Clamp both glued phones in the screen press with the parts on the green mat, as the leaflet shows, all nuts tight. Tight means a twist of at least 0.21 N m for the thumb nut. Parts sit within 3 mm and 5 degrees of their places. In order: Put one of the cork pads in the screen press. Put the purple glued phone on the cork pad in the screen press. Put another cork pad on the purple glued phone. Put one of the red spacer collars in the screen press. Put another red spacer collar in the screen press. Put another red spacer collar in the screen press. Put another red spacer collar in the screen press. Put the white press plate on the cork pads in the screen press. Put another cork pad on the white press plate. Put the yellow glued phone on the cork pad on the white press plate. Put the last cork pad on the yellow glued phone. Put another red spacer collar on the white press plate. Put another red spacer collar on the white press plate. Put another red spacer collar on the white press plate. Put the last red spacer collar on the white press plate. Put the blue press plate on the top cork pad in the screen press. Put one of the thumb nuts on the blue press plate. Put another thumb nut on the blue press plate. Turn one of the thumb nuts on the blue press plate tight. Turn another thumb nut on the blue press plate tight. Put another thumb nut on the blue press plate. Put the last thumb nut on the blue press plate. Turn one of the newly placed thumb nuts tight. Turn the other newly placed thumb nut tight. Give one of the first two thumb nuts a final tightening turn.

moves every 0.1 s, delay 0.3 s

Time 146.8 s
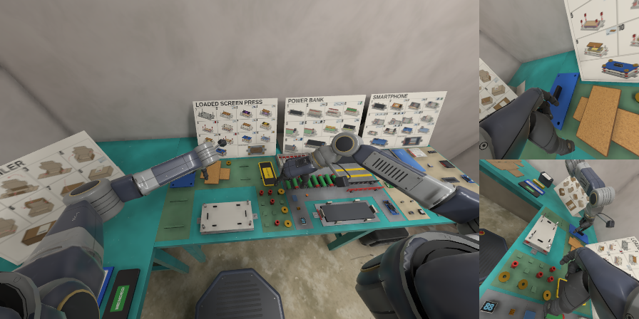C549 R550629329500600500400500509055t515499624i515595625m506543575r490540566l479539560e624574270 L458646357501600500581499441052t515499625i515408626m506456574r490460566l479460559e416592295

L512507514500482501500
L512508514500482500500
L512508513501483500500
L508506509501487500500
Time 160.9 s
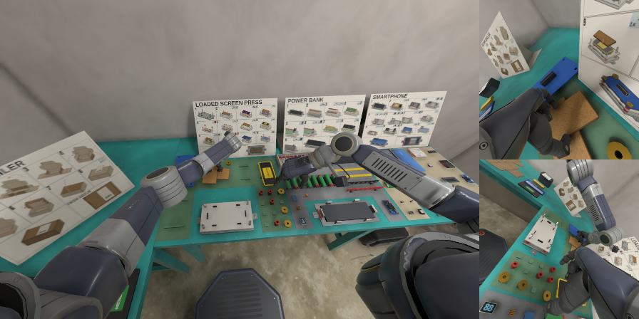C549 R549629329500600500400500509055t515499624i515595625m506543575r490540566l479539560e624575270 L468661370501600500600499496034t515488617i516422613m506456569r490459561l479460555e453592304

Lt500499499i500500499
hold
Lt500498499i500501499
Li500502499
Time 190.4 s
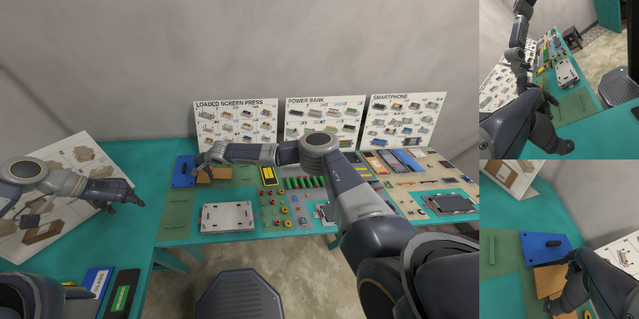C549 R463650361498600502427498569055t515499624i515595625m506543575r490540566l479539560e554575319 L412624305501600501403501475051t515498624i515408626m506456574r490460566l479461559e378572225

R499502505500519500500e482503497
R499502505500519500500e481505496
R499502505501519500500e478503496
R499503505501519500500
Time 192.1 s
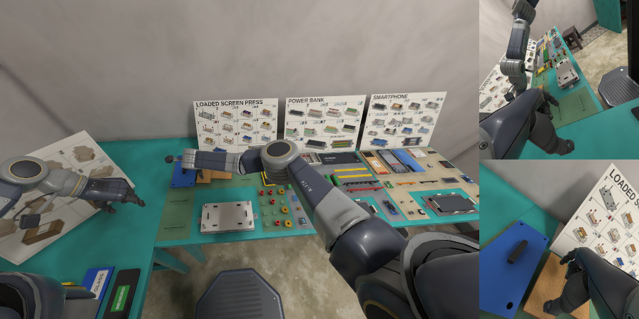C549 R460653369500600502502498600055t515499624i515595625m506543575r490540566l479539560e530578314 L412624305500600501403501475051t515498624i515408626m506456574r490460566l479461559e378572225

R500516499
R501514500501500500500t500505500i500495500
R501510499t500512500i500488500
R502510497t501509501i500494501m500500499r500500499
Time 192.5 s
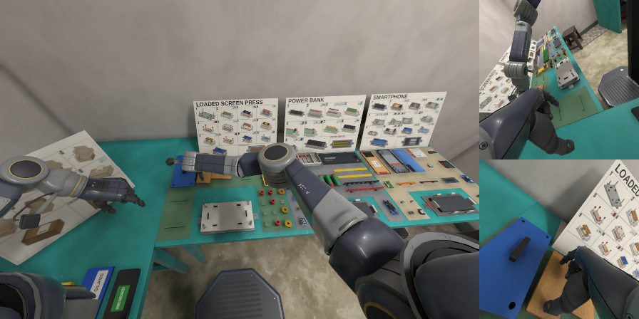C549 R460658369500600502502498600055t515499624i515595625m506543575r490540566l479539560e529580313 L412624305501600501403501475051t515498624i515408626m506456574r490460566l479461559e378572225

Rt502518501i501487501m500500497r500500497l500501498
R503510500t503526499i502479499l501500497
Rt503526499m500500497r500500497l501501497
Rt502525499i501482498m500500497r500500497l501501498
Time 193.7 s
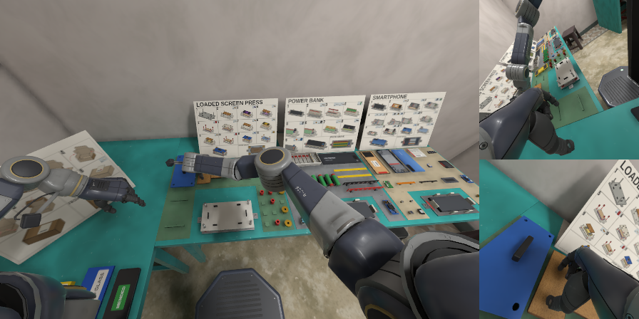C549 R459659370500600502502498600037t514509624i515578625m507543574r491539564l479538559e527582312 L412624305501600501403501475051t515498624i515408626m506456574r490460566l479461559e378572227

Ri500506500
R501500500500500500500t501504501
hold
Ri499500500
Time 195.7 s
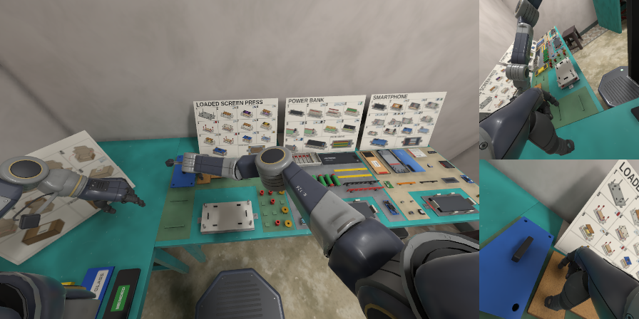C549 R458659369500600502502498600036t516510626i516579627m507543572r491540563l479539557e527581312 L412624305500600501403501475051t515498624i515408626m506456574r490460566l479461559e378572226

R504485499501500500500t499486499i499515499l500500502
R502491498t499487499i499513499
R501497498t500491499l500500502
hold
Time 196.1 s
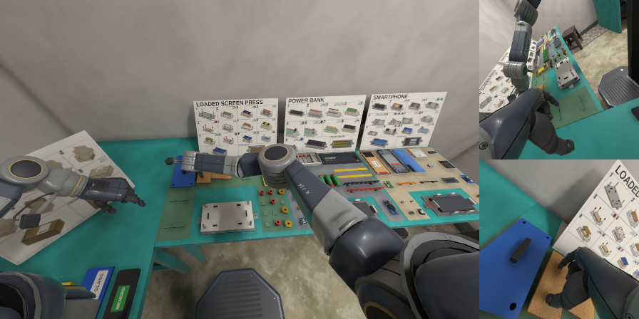C549 R459656369500600502502498600039t515510625i515584626m507543572r490540563l479540556e529580313 L412624305501600500403501475051t515498624i515408626m506456574r490460566l479461559e378572225

R501499499
Rl500499501
R501500499
R502506499
R502513499
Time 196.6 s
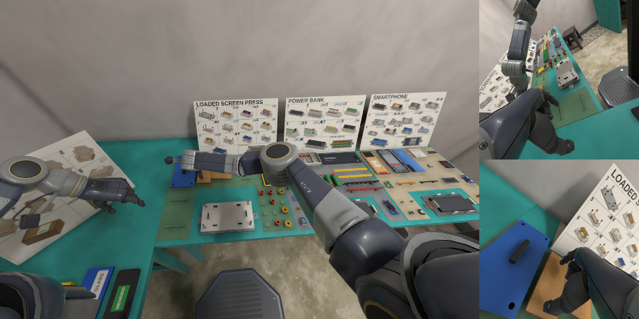C549 R459654368500600503502497600055t515499624i515595626m507543574r490540566l478540559e530579314 L412624305501600501403501475051t515498624i515408626m506456574r490460566l479461559e378572225

R502515500
R502512500t500505500i500497500
R502508499t500512500i500489500
R502510498i500489500
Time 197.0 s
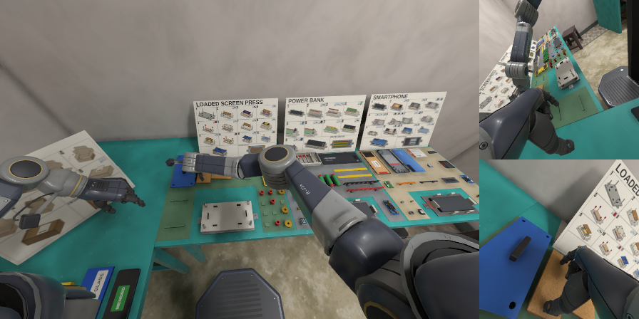C549 R460658369500600503502497600055t515499624i515595626m507543574r490540566l478539559e529581313 L412624305500600501403501475051t515498624i515408626m506456574r490460566l479461559e378572225

Rt501507501i501496501
Rt502517501i501489501m500500498r500500498l501500498
Rt502525500i502481500m500500497r500500497
Rt502527499i502479499m500500497l501501497
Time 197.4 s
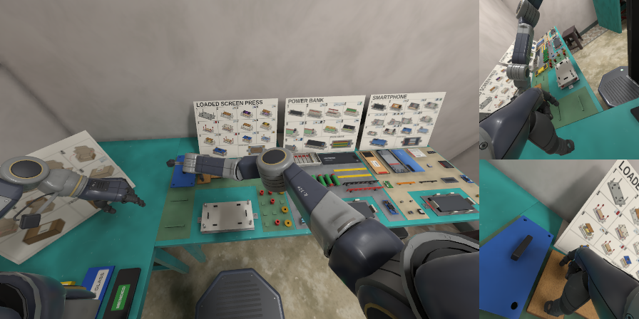C549 R459659370499600502502498600052t514500624i514590625m507543574r490540566l478539559e528582313 L412624305500600501403501475051t515498624i515408626m506456574r490460566l479461559e378572227

Rm500500497r500500497
Rt501524497i501484497m500500497r500500497l501500498
R505509500t501513499i500497499m500500497r500500497l500500498
R506500500t500507500i499505500m500500497r500500497l500500498
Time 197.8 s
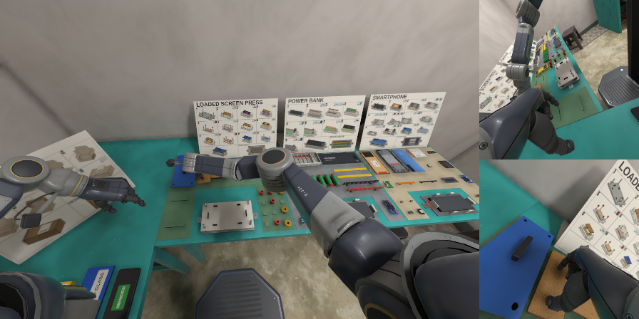C549 R459659370499600502502498600034t515510624i516575626m507543571r490540563l479540557e528582313 L412624305501600501403501475051t515498624i515408626m506456574r490460566l479461559e378572227

R506488499t499494501i498517502m500500506r500500505l500499504
R506476488t498490501m500500506r500501504l500499505e516485510
R505479485501499500500t499492500r500501504
Ri500503500r500500502
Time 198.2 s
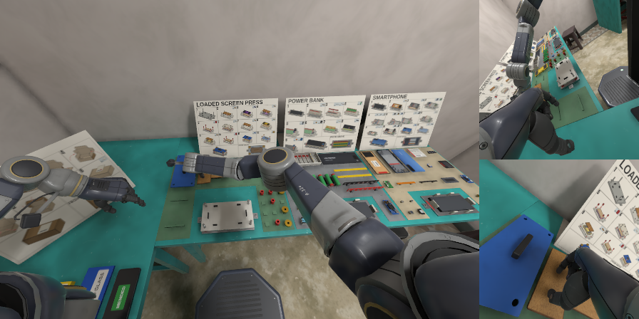C549 R460659368500600501502499600022t516520624i516571624m507543568r490540560l479540554e529582313 L412624305501600501403501475051t515498624i515408626m506456574r490460566l479461559e378572226

hold
R500499499
hold
hold
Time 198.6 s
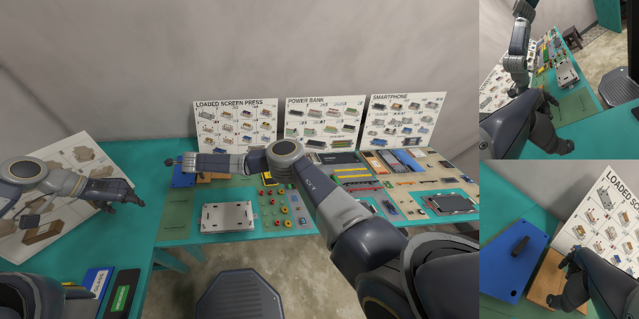C549 R461653365500600503501497600037t514511624i515582626m507543574r490540566l479539559e534578315 L412624305500600501403501475051t515498624i515408626m506456574r490460566l479461559e378572225

hold
Rt501494500i500506500
Rt501488500i500512500
hold
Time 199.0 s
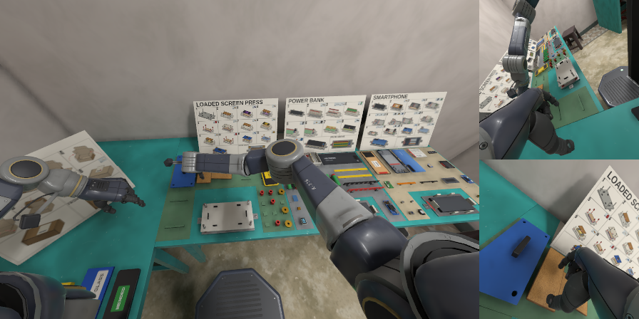C549 R461653364500600502501498600037t514511624i515583626m507543574r490540566l479539559e534578315 L412624305501600500403501475051t515498624i515408626m506456574r490460566l479461559e378572225

Rt500493500
hold
hold
hold
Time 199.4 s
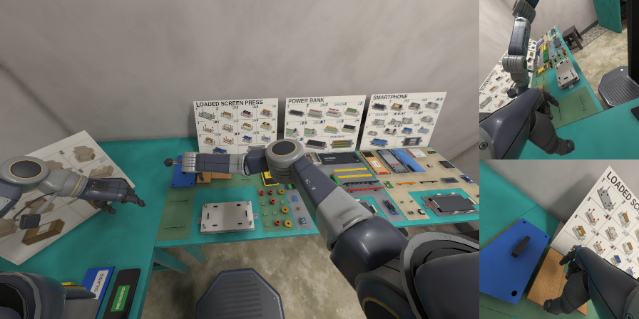C549 R461653364500600503501497600054t515500624i515594626m507543574r490540566l479539559e534578315 L412624305501600501403501475051t515498624i515408626m506456574r490460566l479461559e378572225

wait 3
R501499500501497500500t500501500
R501499501501493499500t500507501i500495501r500500499
R501498502502488498500t500503500i500498500r499500500
R500498503503485497500t500506501i500496501
R500498504504483497500t500512500i500489500m500500497r500501498l500501498
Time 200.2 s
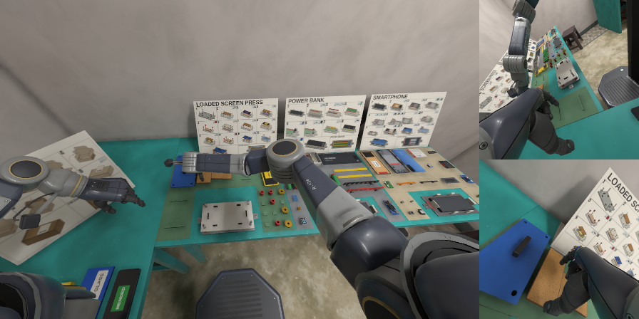C549 R461653365500600503498497600055t515499624i515595626m507543574r490540566l479539559e534578315 L412624305501600501403501475051t515498624i515408626m506456574r490460566l479461559e378572225

R500498503504482497500t500501500i500501500m500500501r501500500l501500500
R501498503504482497500t500505500i500496500m500500499r500500499l501500499e508495504
R500498504504482497500t500491499i500507499m500500502r500500501l500500501
R501498504503482497500r500500501l500500501
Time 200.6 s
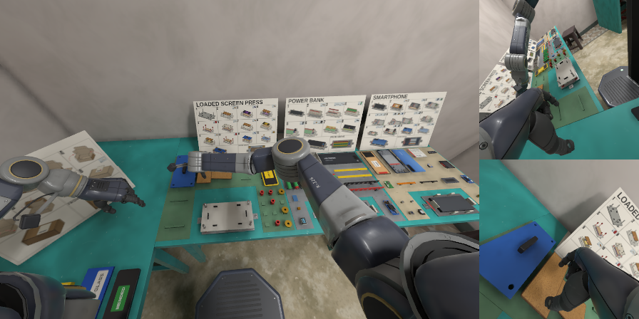C549 R461652367504600508474493596040t515509625i515585627m507543572r490541565l478539558e538578316 L412624305501600501403501475051t515498624i515408626m506456574r490460566l479461559e378572225

R500498503503482497500
R501498504503483498500
R501498503503483498500
R501498503504482497500e505494502
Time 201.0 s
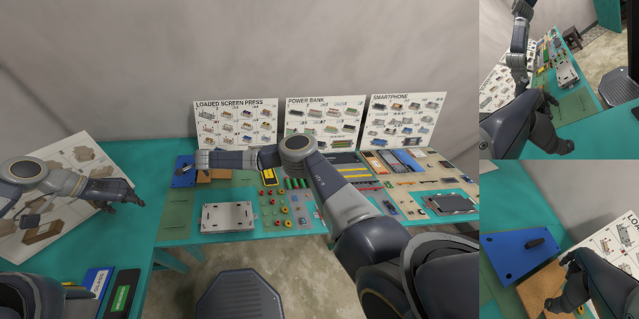C549 R460651369506599515448490585050t515502624i515591626m507543574r490540566l479539559e542576318 L412624305501600501403501475051t515498624i515408626m506456574r490460566l479461559e378572225

R500498504504482497500
R501498504504482497500
R501499503503482497500
R501499504503482497500
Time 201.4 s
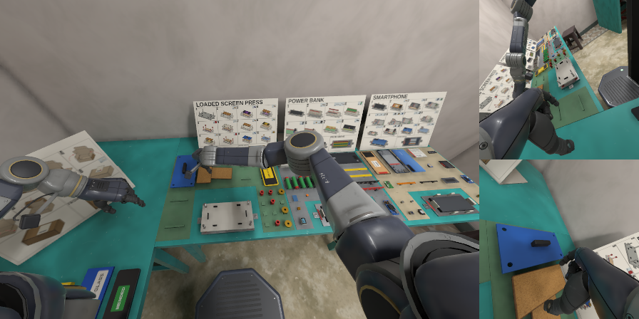C549 R460651371506597522427489567052t515501624i515592626m507543574r490540566l479539560e546574319 L412624305500600501403501475051t515498624i515408626m506456574r490460566l479461559e378572225

R501499504504482497500
R501499503504482497500
R501499503504482497500
R502498503504482497500
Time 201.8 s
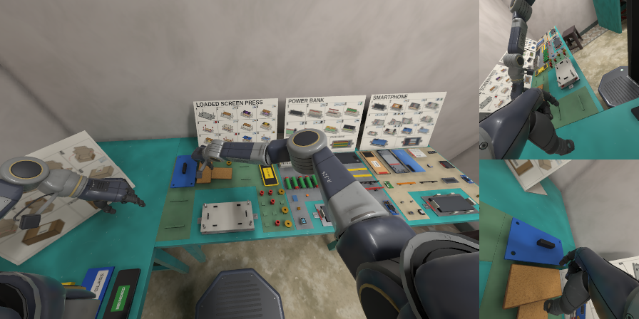C549 R460651373504596528411491544052t515501624i515592626m507543574r490540566l479539560e548573319 L412624305501600501403501475051t515498624i515408626m506456574r490460566l479461559e378572225

R502498504504482497500
R502499504504482496500
R501501503503483497500
R501505502502488498500
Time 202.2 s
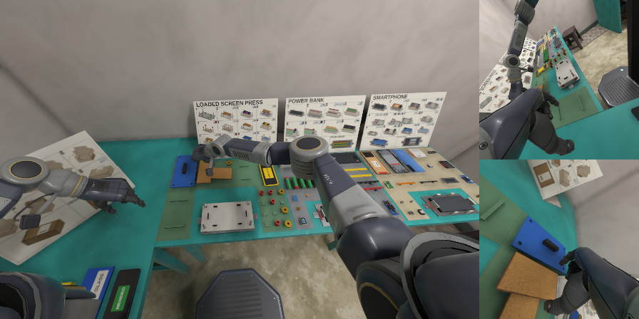C549 R460651376500594534402493518052t515501624i515592626m507543574r490540566l479539560e549578318 L412624305501600501403501475051t515498624i515408626m506456574r490460566l479461559e378572225

R501510500502493498500
R501508499502496499500
R501506498
hold
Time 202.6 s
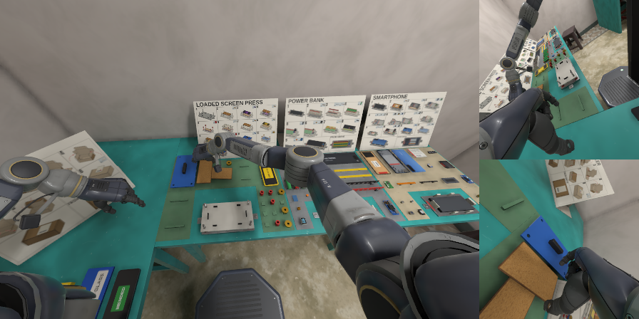C549 R460652377496593537400497497052t515501624i515592626m507543574r490540566l479539560e547584316 L412624305501600501403501475051t515498624i515408626m506456574r490460566l479461559e378572225

hold
hold
hold
hold
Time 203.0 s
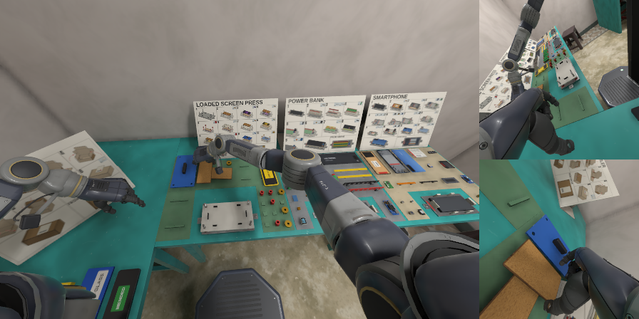C549 R460655377496593538400498494052t515501624i515592626m507543574r490540566l479539560e545586315 L412624305501600501403501475051t515498624i515408626m506456574r490460566l479461559e378572225

R502503500t500504500i500499500
R502508500500501500500t500510501i500493501m500500499r500500499l500500499
R501510499t500504500i500498500m499500500r499500500l501500500
R501509499t500499500l501500500
R501506498m500500501r500500501l500500501
R501503499t500497500
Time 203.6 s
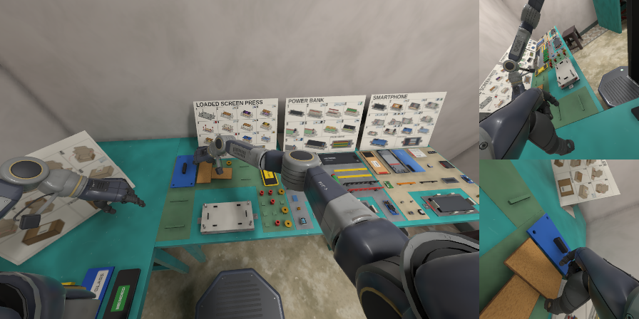C549 R460657378496593537400498495047t515505624i515590626m507543574r490540566l479539560e544587315 L412624305500600501403501475051t515498624i515408626m506456574r490460566l479461559e378572225

R501502499
R502502499
hold
R503501498
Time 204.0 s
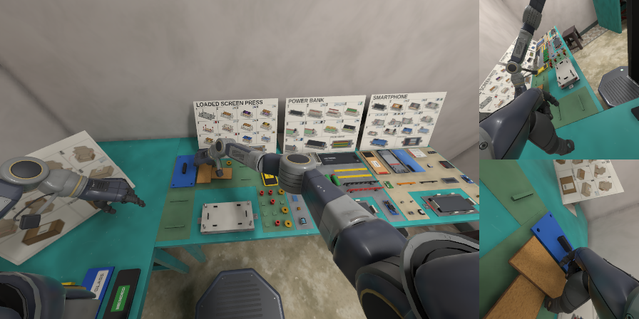C549 R460660378496593538400498495047t515504624i515590626m506543574r490540566l479539560e543589314 L412624305501600501403501475051t515498624i515408626m506456574r490460566l479461559e378572225

hold
Rt500504500i500497500
R501499499t500505500i500496500
R500499499t500505500i500496500
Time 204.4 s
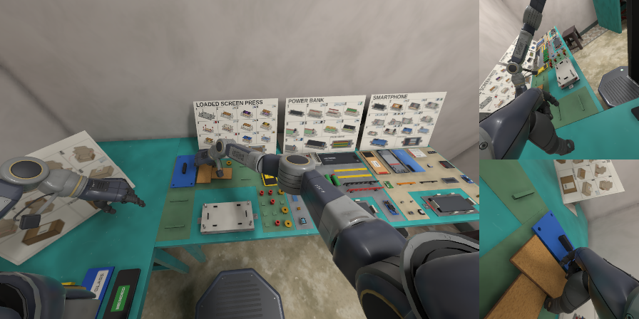C549 R460661378496593538400498495048t515503624i515590626m506543575r490540566l479539560e543589313 L412624305501600501403501475051t515498624i515408626m506456574r490460566l479461559e378572225

Rl500500499
Rt501511500i501490500m500500497r500500498l500500498
Rt501519499i501482499r500500497l501500497
Rt501521499i501480499m500500497r500500497
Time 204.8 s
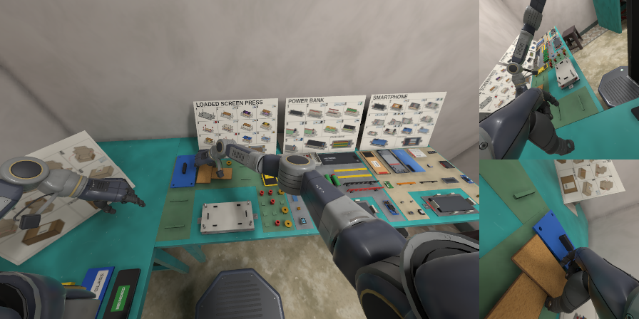C549 R460661378496593538400498495045t515506624i515588625m506543575r490540566l479539560e543589313 L412624305501600501403501475051t515498624i515408626m506456574r490460566l479461559e378572225

Rt501522498i501478498m500500497r500500497l501501497
Ri502478498m500500497r500500497
Rm500500497r500500497l501500498
Rm500500497r500500497l500500498
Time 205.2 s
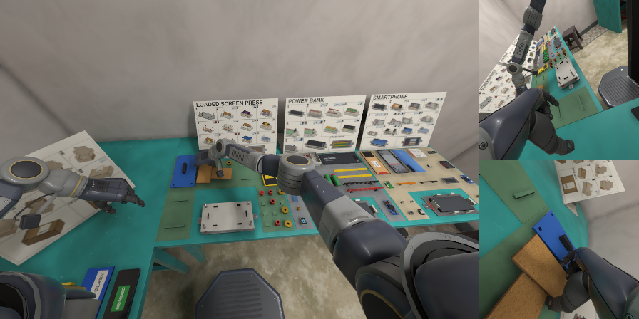C549 R460661378496593538400498495043t515507624i515587625m506543571r490540564l479539557e542589313 L412624305501600501403501475051t515498624i515408626m506456574r490460566l479461559e378572225

hold
Rm500500497r500501497l500500498
hold
Rm500500497r500501498l500501498
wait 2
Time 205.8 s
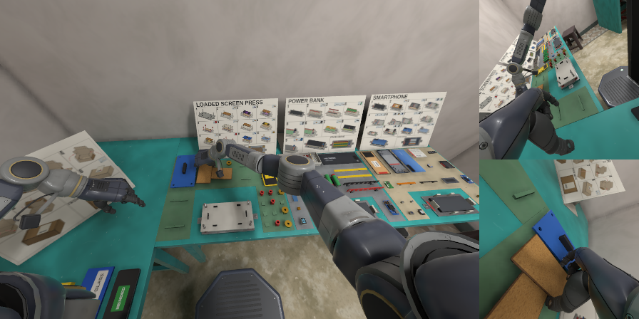C549 R460661378496593538400498495043t515508624i515587625m506544566r490540558l479540553e542589313 L412624305501600501403501475051t515498624i515408626m506456574r490460566l479461559e378572225

Rm500501499r499501499l500501499
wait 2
R502496498r500502499e501495503
R502493498
R502491499
R501489499
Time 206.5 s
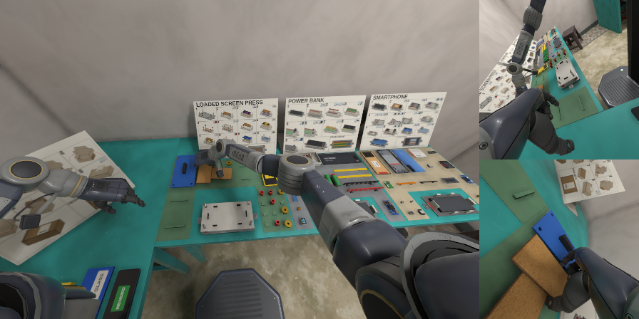C549 R460661378496593537400498495043t515508624i515587625m506544563r490542556l478542551e542589313 L412624305501600501403501475051t515498624i515408626m506456574r490460566l479461559e378572225

R501486499
R501484498
R501484499
R501486499
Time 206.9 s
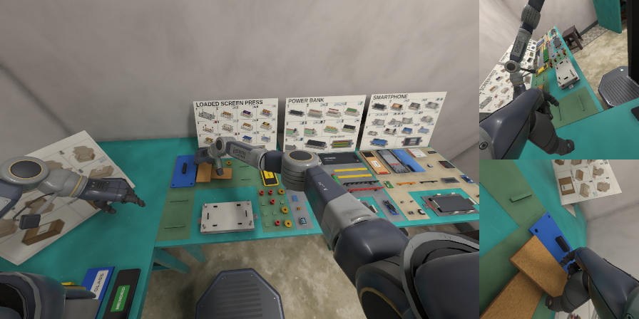C549 R460657378496593538400498495043t515508624i515587625m506545563r490543556l478542551e544587315 L412624305501600501403501475051t515498624i515408626m506456574r490460566l479461559e378572225

R501492499
hold
hold
hold
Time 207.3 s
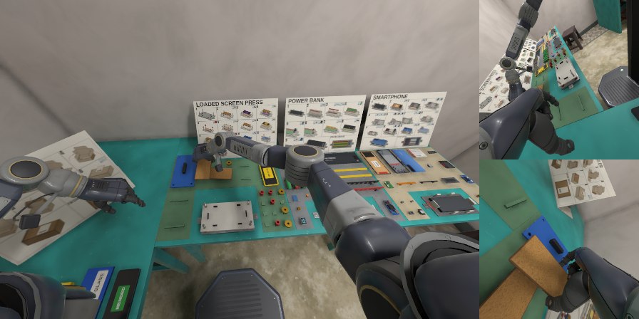C549 R460651378496593538400498495043t515508624i515587625m506545563r490543556l478542551e547583316 L412624305501600501403501475051t515498624i515408626m506456574r490460566l479461559e378572225

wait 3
R503494494500503500500
R506489490500506500500
R510489484499510500500e519478507
R512491478499513500500
